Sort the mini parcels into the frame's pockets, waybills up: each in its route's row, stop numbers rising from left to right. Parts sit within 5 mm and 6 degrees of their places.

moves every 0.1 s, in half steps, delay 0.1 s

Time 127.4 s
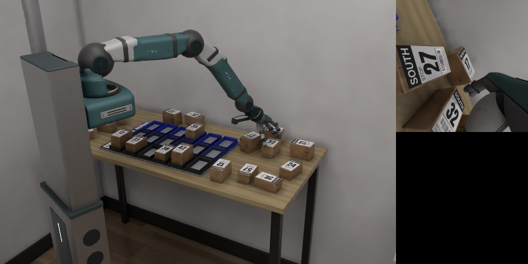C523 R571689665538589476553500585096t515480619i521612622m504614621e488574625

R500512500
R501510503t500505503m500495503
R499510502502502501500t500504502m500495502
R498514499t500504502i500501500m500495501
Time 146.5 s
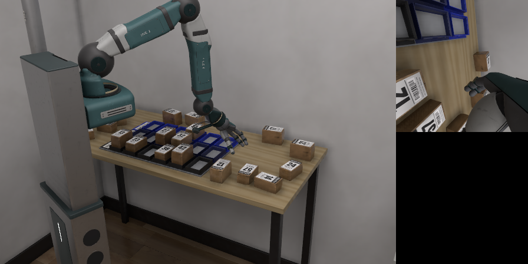C523 R535681619549579462550511586096t515481619i521613619m504614621e490550609

R522570478512514491500
R507542492503504495500
R501518498
hold
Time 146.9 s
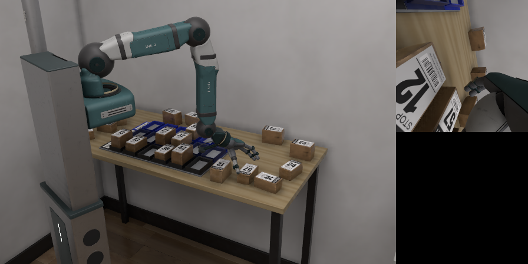C523 R540693615549579464559500581096t515481619i521613619m504614621e493561607

hold
R499500502500500500500
R500504500
R501508498t500502502i500498502m500496502
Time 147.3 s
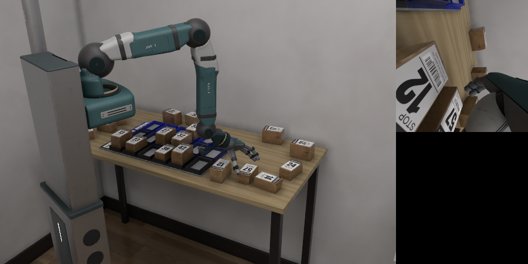C523 R540693615549579464559500581096t515481619i521613619m504614621e493561607

R502512497t500504503i500497503m500495503
R502512497500502500500t500505503i500495503m500495503
R500512496t500506503i500491504m500495503
R500510496t500505502i500492503m500495501
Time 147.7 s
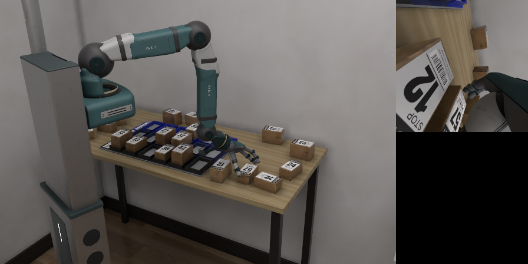C523 R540696614549579464560500580096t515485622i521608623m504608625e494564607

R501510498t500506502m500494501
R500512500i500501499m500495500
R500512500m500495500
R500512500t501498499m500495500
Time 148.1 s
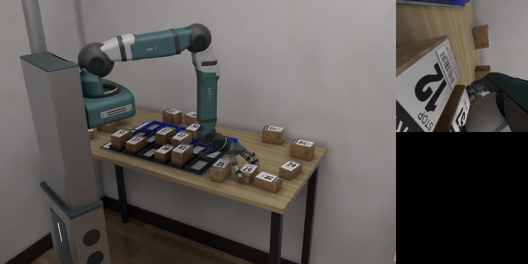C523 R540698614549579463560500580096t514489623i521605624m504602625e494566607

R500510500t502501500i500494502m500501500
Rt502509502i500490504m500499501
Rt502516503i500487504m500497501
Ri500489503m500496501
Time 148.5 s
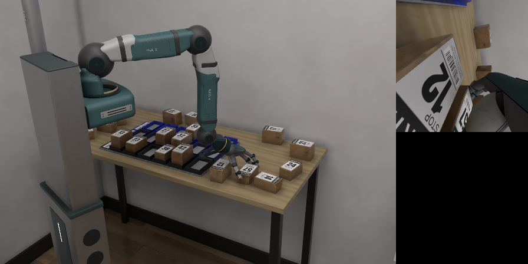C523 R540699614549579464560500580096t513490623i521605625m504601626e494567607

Ri500487503
Rt504512502
Ri500488503
R503506499509510509500
R505506498518522521500
R508506498527534529500
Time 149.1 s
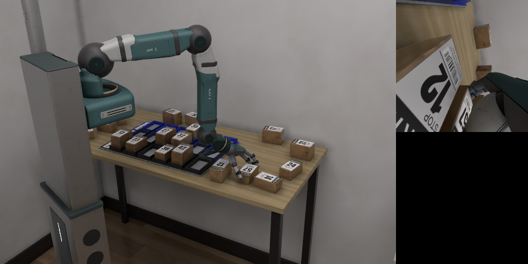C523 R540699614544583464563500578096t513492623i521604624m504602626e494565606

R509504496532542529500
R509502496535546528500t506510502m500495500
R508502498535548524500
R506500497535550519500
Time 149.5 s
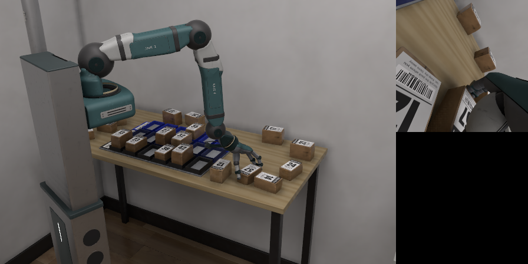C523 R541699613517595475583500556096t513492623i522604625m504602626e494561604

R504500497532548516500
R503496499523534508500
R502490501511516504500
R500468500
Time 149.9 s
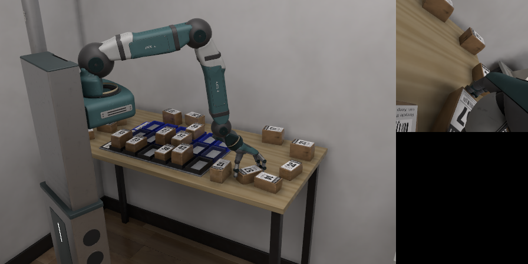C523 R541699614503600491595500532095t517492623i521604625m503601625e494560602

R500444500
R495424509510512508500t498511502i499488503
R488416521518530521500
R483430531526546535500
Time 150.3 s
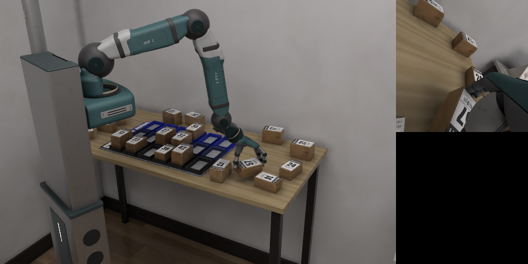C523 R540687615498600495597503525096t517492623i521604625m504601625e490546602

R478454540530558542500
R474476543528566545500
R473486545522570547500
R472492546516572545500
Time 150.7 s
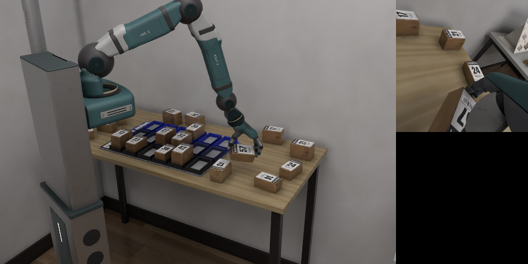C523 R534678624473594521594530487096t516491623i520603625m504601626e487540605

R469494547510574544500
R467498548504576543500
R466498550496576541500
R465500551488576542500t499512502i500490502m501497500
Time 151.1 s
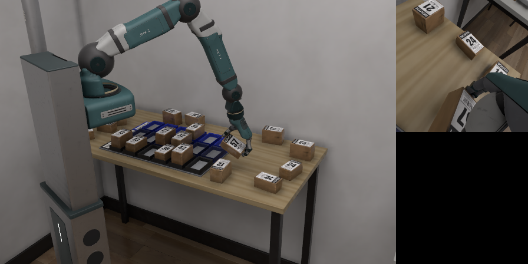C523 R527677634463582544562557446096t516491623i520603625m504601626e485541612

R464500553481574538500
R463502555473572533500
R462504557465572531500
R461508558458570527500
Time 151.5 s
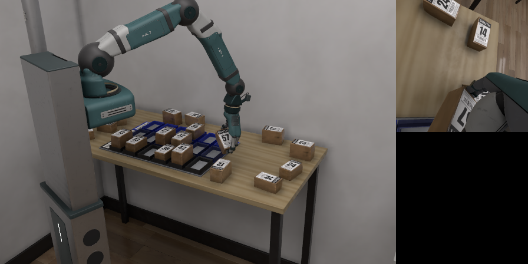C523 R520677646468580550510556417094t515492623i521602625m505601625e484547622

R463510559451566523500
R463518559446562516500
R465528559440558510500
R472540546447544505500
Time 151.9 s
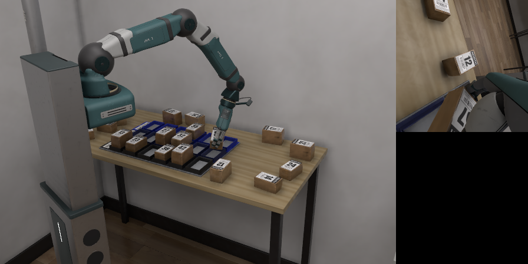C523 R512680658476592532462521410094t515492623i521602625m505601625e481564635

R481550531462530502500
R490540513479516500500
hold
R501502498
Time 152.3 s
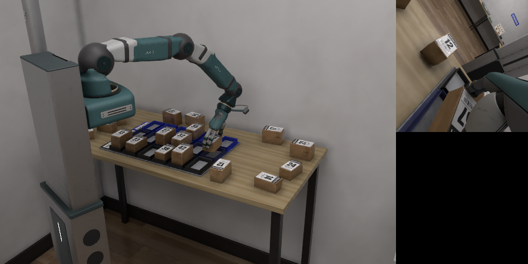C523 R508689663479597512445499417094t515492623i521602625m505601625e478581639

hold
R501500498
R501504498498506495500
R500512500495512488500
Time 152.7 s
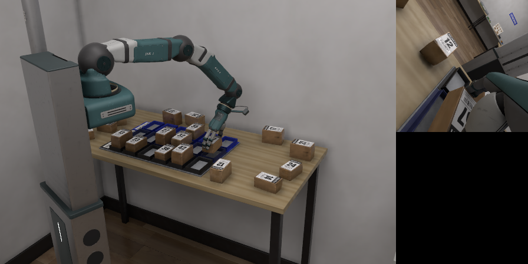C523 R508689663480597513445499417094t515492623i521602625m505601625e478580639

R499520502497512489500
R500526500498506495500
R500528500
R499530497t500510502i500493502m500496501
